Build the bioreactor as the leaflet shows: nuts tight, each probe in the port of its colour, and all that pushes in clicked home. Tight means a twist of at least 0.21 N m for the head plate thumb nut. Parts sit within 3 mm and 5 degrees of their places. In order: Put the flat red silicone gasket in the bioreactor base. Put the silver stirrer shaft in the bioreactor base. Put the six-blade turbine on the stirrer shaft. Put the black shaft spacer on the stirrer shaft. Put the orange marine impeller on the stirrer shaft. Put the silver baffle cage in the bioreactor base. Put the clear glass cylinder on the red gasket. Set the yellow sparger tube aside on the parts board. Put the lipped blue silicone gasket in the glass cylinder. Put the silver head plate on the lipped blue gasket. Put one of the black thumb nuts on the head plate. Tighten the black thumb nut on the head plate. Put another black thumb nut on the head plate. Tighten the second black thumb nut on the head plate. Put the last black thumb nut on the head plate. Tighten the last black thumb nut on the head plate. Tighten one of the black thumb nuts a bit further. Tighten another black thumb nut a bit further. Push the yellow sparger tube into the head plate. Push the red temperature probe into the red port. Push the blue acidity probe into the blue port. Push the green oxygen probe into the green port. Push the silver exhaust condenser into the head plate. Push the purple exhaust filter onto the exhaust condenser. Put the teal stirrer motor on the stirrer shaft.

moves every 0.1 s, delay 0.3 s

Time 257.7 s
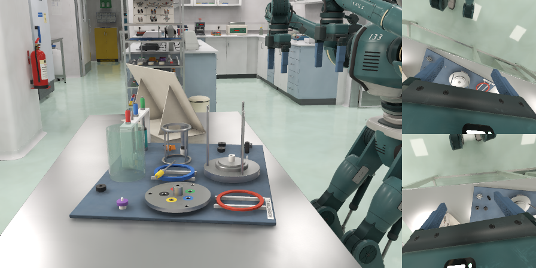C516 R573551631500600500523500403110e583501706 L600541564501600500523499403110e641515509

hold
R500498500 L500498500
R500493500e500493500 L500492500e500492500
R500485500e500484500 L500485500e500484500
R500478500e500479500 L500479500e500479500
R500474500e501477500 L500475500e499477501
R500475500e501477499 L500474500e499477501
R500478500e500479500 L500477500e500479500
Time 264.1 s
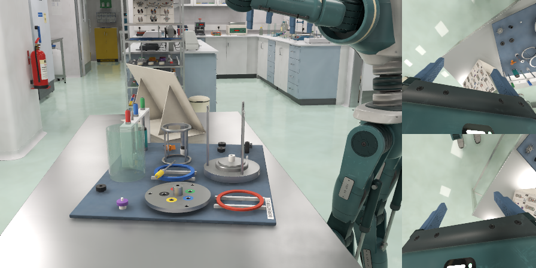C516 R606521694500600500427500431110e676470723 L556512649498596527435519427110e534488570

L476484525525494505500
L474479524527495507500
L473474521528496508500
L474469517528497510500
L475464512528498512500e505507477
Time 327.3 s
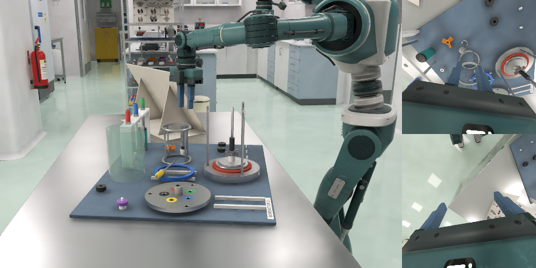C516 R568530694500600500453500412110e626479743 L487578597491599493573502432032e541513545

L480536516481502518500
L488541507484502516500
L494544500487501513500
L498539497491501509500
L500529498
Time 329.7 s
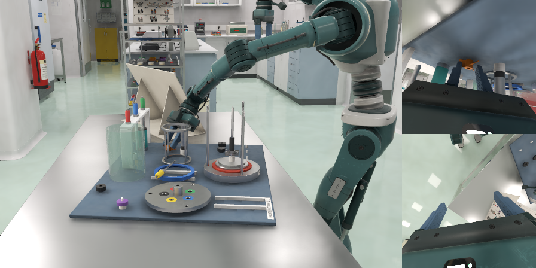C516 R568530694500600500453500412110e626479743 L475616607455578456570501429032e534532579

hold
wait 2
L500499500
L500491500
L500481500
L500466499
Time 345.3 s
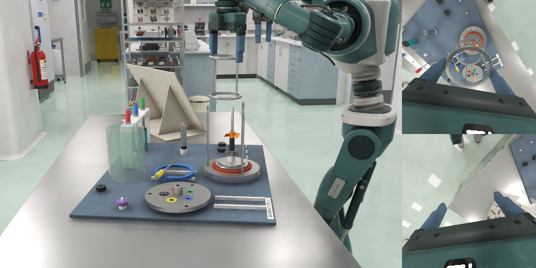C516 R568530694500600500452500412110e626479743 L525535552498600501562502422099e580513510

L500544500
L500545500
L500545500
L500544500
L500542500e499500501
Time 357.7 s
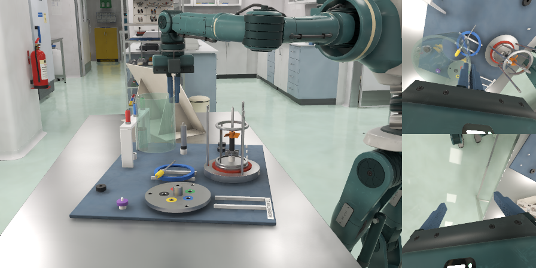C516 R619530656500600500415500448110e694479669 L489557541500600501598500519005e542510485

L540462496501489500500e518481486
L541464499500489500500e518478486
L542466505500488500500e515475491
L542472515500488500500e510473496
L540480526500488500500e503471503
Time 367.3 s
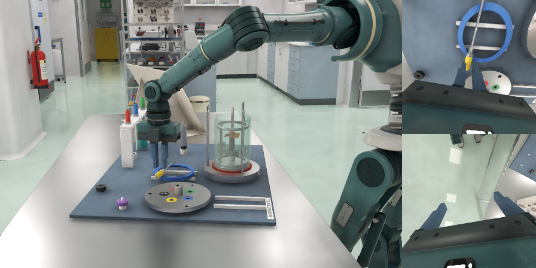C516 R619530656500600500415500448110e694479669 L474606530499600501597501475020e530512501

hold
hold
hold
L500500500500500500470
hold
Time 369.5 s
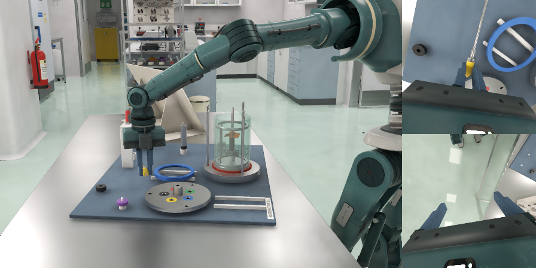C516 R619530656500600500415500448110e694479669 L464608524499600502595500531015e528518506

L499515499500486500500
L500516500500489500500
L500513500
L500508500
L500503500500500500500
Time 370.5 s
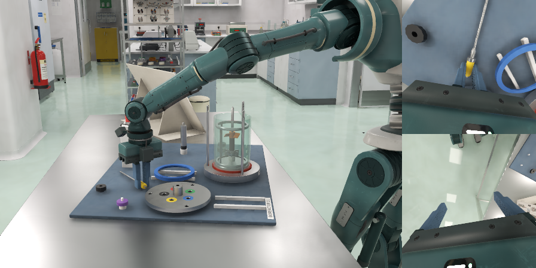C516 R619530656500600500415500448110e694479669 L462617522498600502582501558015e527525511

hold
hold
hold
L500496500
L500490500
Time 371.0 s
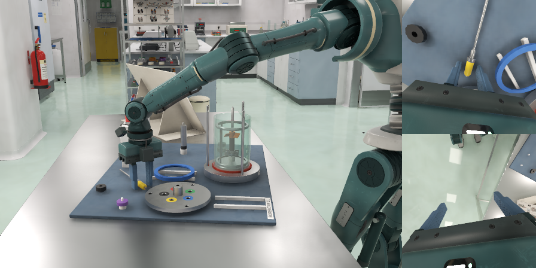C516 R619530656500600500415500448110e694479669 L462617522498600502582501558035e527525511

L503483503500499500500
L508478508500498500500
L514476515500497499500
L519477522500496499500
L521485523499495499500
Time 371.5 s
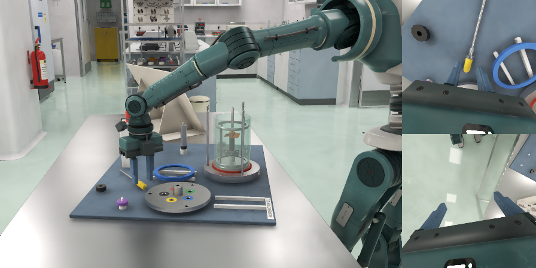C516 R619530656500600500415500448110e694479669 L464609525498600502581501559035e528519507

L519497520499496500500
L512507514500497500500
L506512506
L502511501
hold
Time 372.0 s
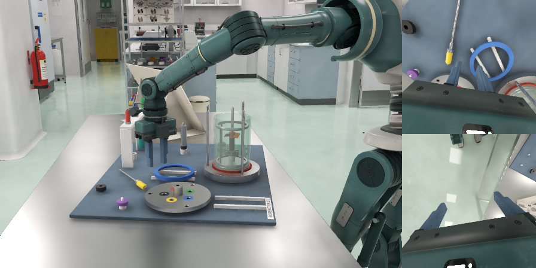C516 R619530656500600500415500448110e694479669 L473605535498600501576500565035e530512502

L500501500
hold
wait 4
L499507500500500499491
L499514500
L500518500
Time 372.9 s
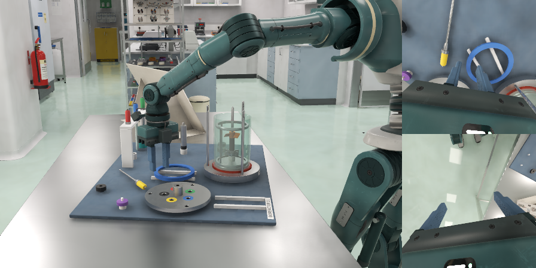C516 R619530656500600500415500448110e694479669 L473608535499600501576500565035e529514503

L500516501
L500509500
hold
hold
L500500500
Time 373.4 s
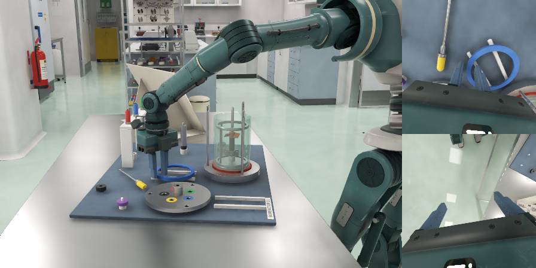C516 R619530656500600500415500448110e694479669 L473615535500600501576499565026e528518506

L500500500500500500475
hold
hold
hold
hold
hold
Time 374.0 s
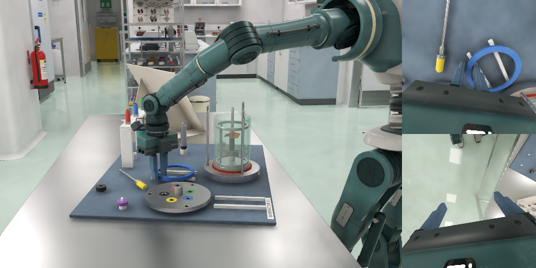C516 R619530656500600500415500448110e694479669 L473615535500600501576499565012e528518506

L500499500
L500491500
L500480500
L500465500
L500454500
L499447500
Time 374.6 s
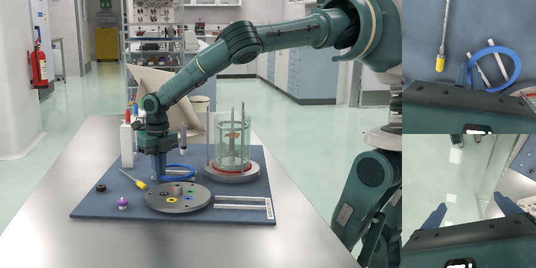C516 R619530656500600500415500448110e694479669 L473612535499600501576500565011e529516504

L500445500e509483484
L501444501e510487485
L502444501
L504448503
L509454505
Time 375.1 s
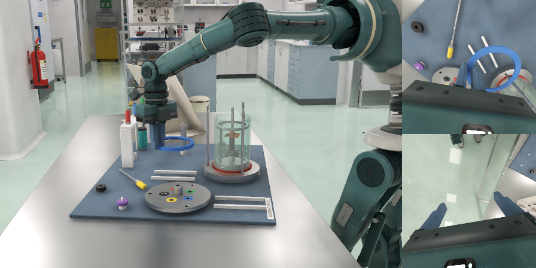C516 R619530656500600500415500448110e694479669 L473586535499600501577500564011e534506496

L522466507
L536478508
L547485508
L553488507
L555492505e526486479
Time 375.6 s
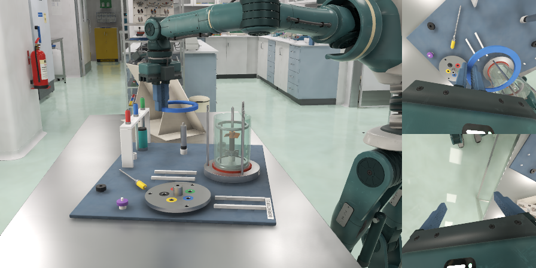C516 R619530656500600500415500448110e694479669 L480563537499600501577500564011e540499489

L555494505
L549499505
L539506504
L522521503
L508532501
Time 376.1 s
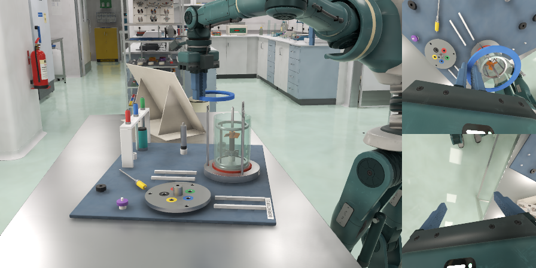C516 R619530656500600500415500448110e694479669 L508557540499600501577500564011e553491479

L501531500
L500522500
L500511500
hold
hold
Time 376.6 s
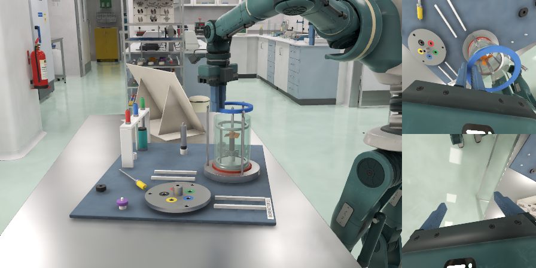C516 R619530656500600500415500448110e694479669 L516569541500600501577499564011e552490480

L500500500
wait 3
L500501500
L501502501
L501504501
L501504501
L500504500
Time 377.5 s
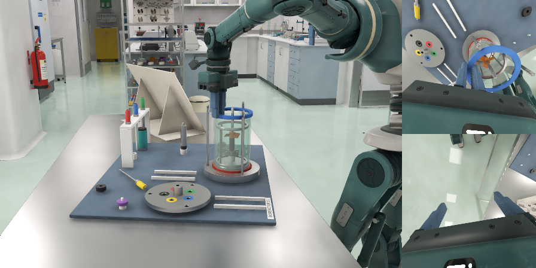C516 R619530656500600500415500448110e694479669 L517572541500600501577499564011e551490480

L500505500
L500505500
L500504500
L500503500
L500500500
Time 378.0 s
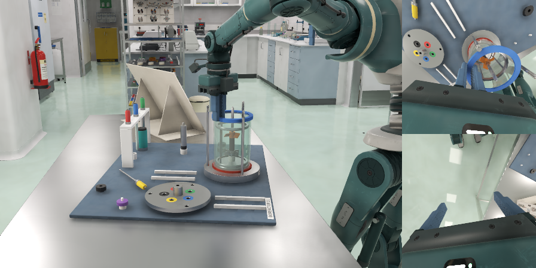C516 R619530656500600500415500448110e694479669 L517574541500600501577499564011e550491481

hold
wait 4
L500500500500500500515
L500500500500500500510
hold
hold
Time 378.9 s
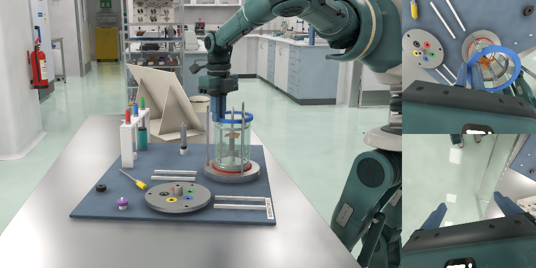C516 R619530656500600500415500448110e694479669 L517574541500600501577499564011e550491481

L500497500
L500490500
L500482500
L500475499
L497478496
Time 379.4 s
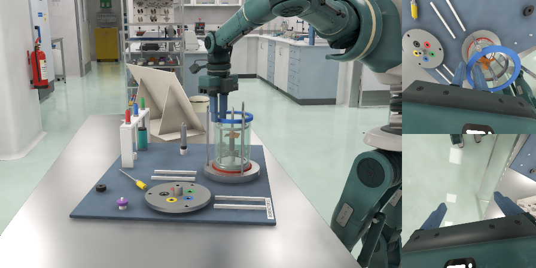C516 R619530656500600500415500448110e694479669 L517572542500600501577499564021e551490480

L491493487
L484510478
L479522470
L477528466e502504497
L477530464500500501500e500506498
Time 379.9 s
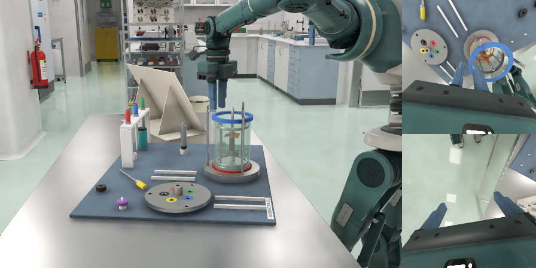C516 R619530656500600500415500448110e694479669 L514565538500600501577499564021e555488478

L476531465e496508500
L476530465
L477531465
L477531465
L478531467
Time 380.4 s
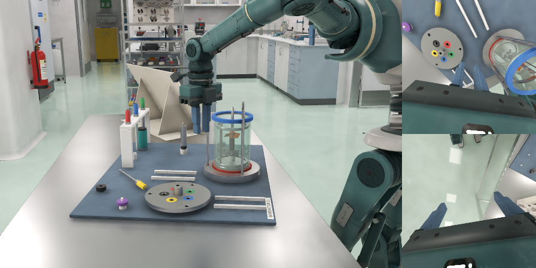C516 R619530656500600500415500448110e694479669 L502581520500600501576499564021e553492478

L481533473
L487532481
L493525490
L498516496e495509503
L500507500
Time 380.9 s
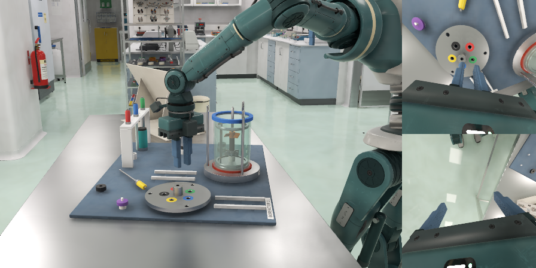C516 R619530656500600500415500448110e694479669 L490598503499600501576500565021e546499483

hold
hold
L500500500
hold
hold
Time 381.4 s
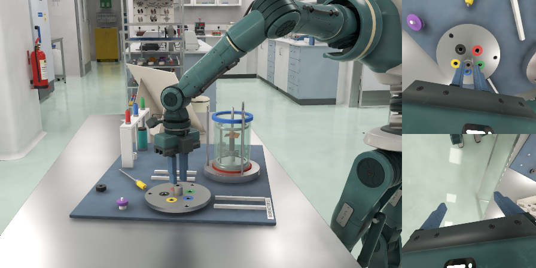C516 R619530656500600500415500448110e694479669 L489604501499600501576500565021e544501483

hold
L500505499500500500521
L500510498
L499514499
L499516499
L500514500
L500510500
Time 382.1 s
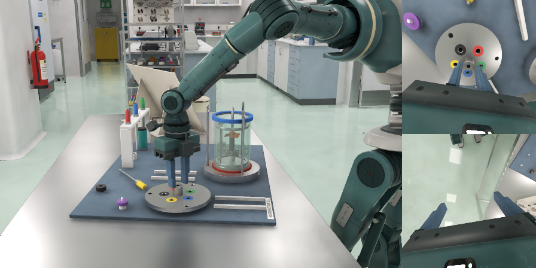C516 R619530656500600500415500448110e694479669 L489608501499600501576500565039e543503485

L500506500
hold
hold
hold
L500500500500500500460
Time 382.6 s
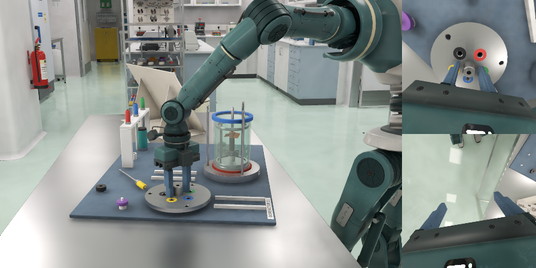C516 R619530656500600500415500448110e694479669 L489613501499600501576500565042e541505487

L500500500500500500460
L500500500500500500460
hold
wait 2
L500495500
L500487500
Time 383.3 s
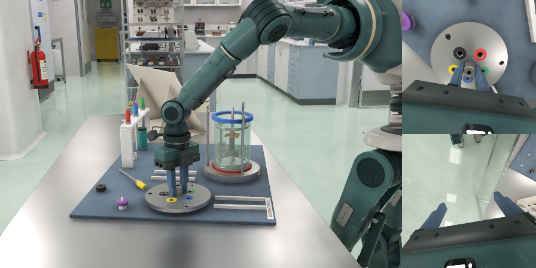C516 R619530656500600500415500448110e694479669 L489613501499600501576500565026e541505487

L500473500
L500459500
L500447500e522484482
L500443499e523484483
L500443500
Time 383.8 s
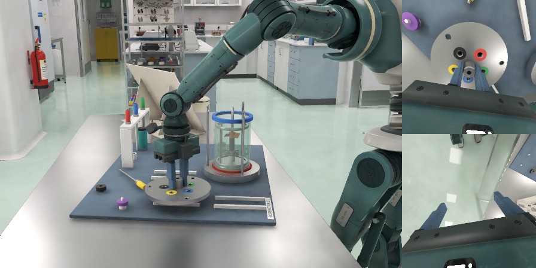C516 R619530656500600500415500448110e694479669 L489603501499600501576500565026e545500483

L501444502
L505446508
L511448514
L518455523
L524465531e514489495
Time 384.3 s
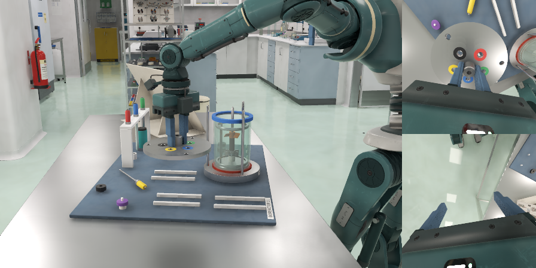C516 R619530656500600500415500448110e694479669 L490573502499600501577500564026e556491477

L529477538
L531486542
L533491543
L533494544501500500500
L533494544
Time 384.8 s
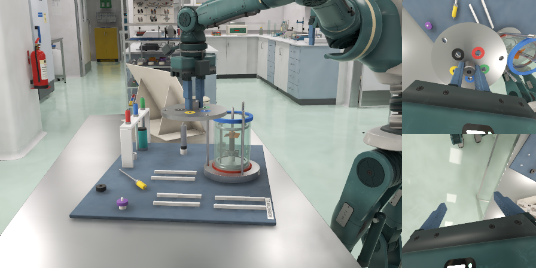C516 R619530656500600500415500448110e694479669 L503558519499600501577501564024e562484475

L533495544e489503506
L532497541
L529500538
L522505529
L512511517
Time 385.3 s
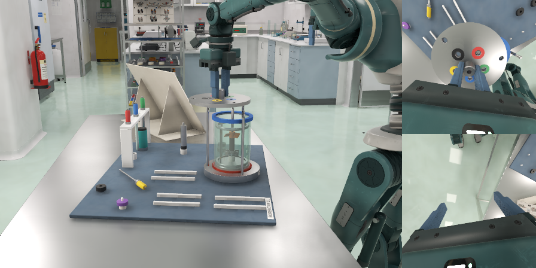C516 R619530656500600500415500448110e694479669 L522556543499600501577500564025e558484478

L505510507
L502504502
hold
hold
L500498500
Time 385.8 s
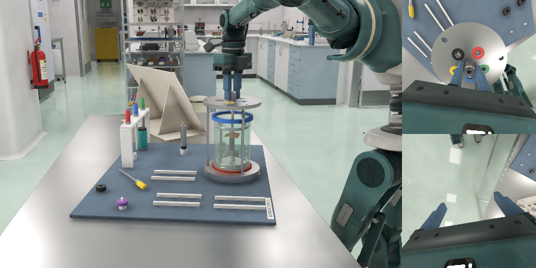C516 R619530656500600500415500448110e694479669 L527560550499600501577499564025e552486481

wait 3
L501498500500502500500
L501498500500505500500
L501498501500507500500
L501498501500508500500
L501498501500507501500
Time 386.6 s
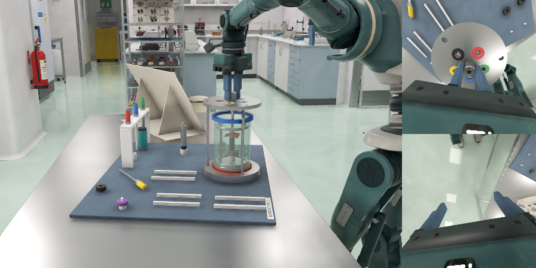C516 R619530656500600500415500448110e694479669 L527560550500600501579499562025e552486481

L501498501500505501500
hold
hold
hold
L501499499
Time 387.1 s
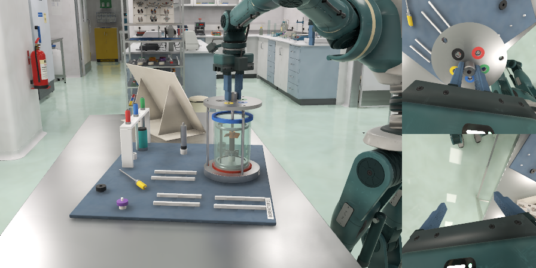C516 R619530656500600500415500448110e694479669 L528560550499600501585500553025e552486481

L501501500
L500503500
L500503500
L500503500
L501503500
L501503500
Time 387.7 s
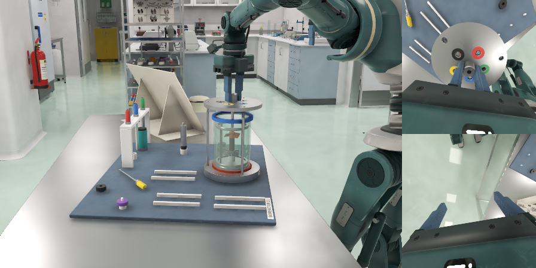C516 R619530656500600500415500448110e694479669 L528562550499600501585500553025e552486481

L500503500
L500503500
L500504500
L500504500
L500503500
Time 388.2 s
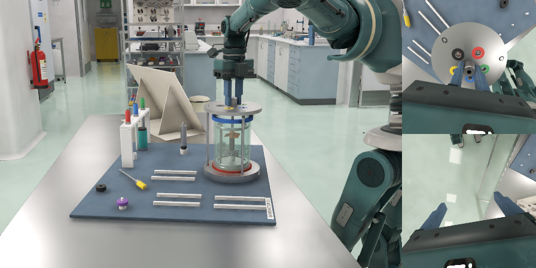C516 R619530656500600500415500448110e694479669 L528565550499600502585500553025e551486482

L500503500
L500503500500500500500
L500503500
L500503500
L500502500
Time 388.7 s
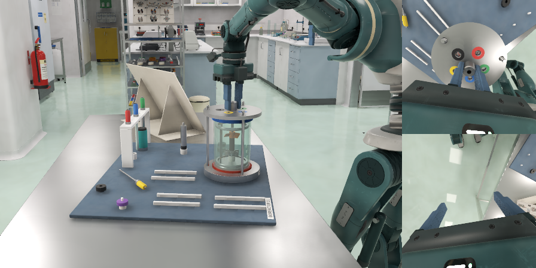C516 R619530656500600500415500448110e694479669 L528568550499600502585500553025e550487483

L500498500
hold
hold
hold
hold
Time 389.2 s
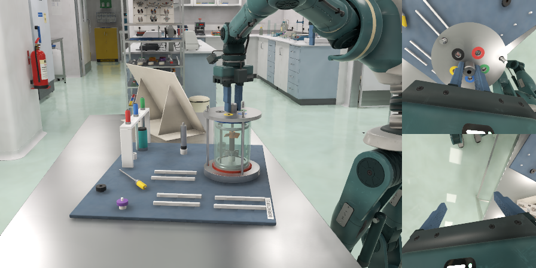C516 R619530656500600500415500448110e694479669 L527569550499600502585500553025e550487483

hold
L500500500500500500517
hold
hold
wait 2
L501500500
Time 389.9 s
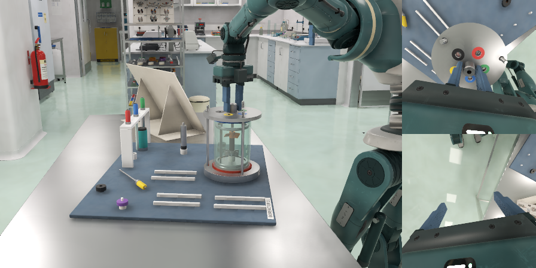C516 R619530656500600500415500448110e694479669 L527569550499600502585500553040e550487483

L501496500
L500488500
L500479500
L500472500501498501500
L496473499502495501500
L489482496503493501500
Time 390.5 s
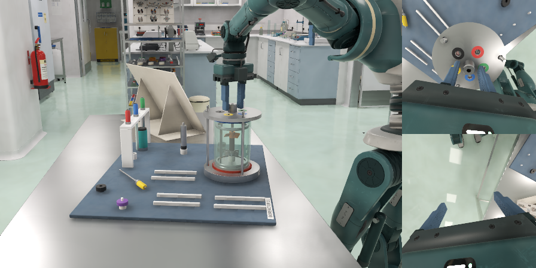C516 R619530656500600500415500448110e694479669 L528565550499600502585500553042e551486482

L479494493503490502500
L467505490504487503500
L458512487505486505500
L454516484505485505500e496506501
L452518483504485505500e492509502
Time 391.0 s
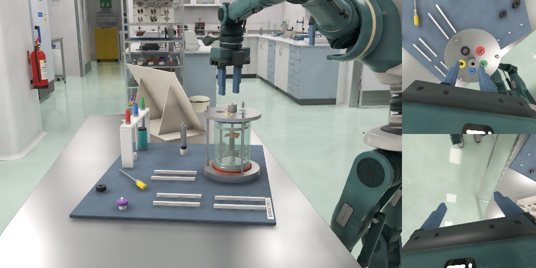C516 R619530656500600500415500448110e694479669 L521556548496600506577500563042e555484480

L451520484504485506500e489511504
L451520484504484506500
L451520483503484506500
L450520482503485506500
L450520483503485507500
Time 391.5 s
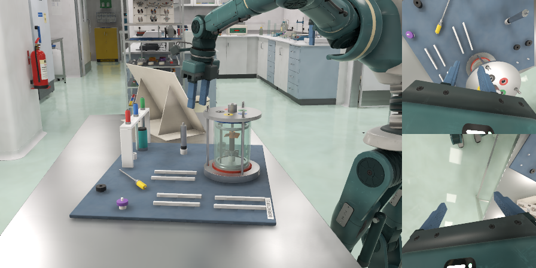C516 R619530656500600500415500448110e694479669 L496565540484598512557499582042e551489481

L451520483502485507500
L451520483501485507500
L451520483501484507500
L451520483502484507500
L451521482501485508500
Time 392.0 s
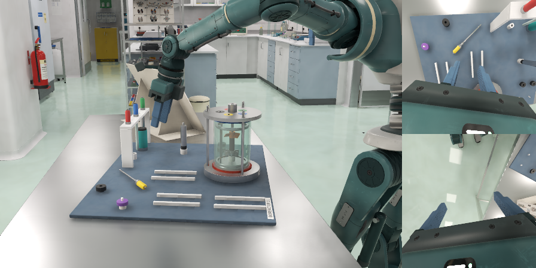C516 R619530656500600500415500448110e694479669 L469576530471595511531499595042e542496487

L452524482500484508500
L457527484500484507500
L465531487500484507500
L475536491499486507500
L487541495499489506500
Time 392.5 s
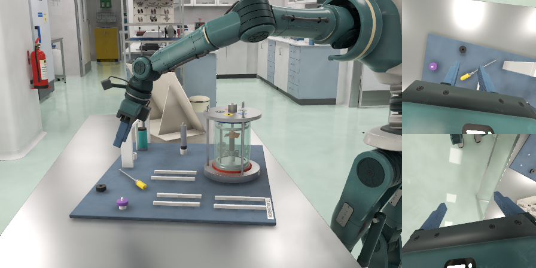C516 R619530656500600500415500448110e694479669 L443587521458591502503498600042e531510500

L496538499499493504500
L500529500
L500518500499499501500
L500508500
hold
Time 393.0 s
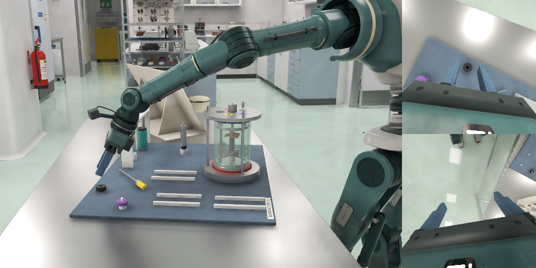C516 R619530656500600500415500448110e694479669 L434607517450587493483498599042e527524511

hold
hold
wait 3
L498506501501500500500
L496512501
L497516501
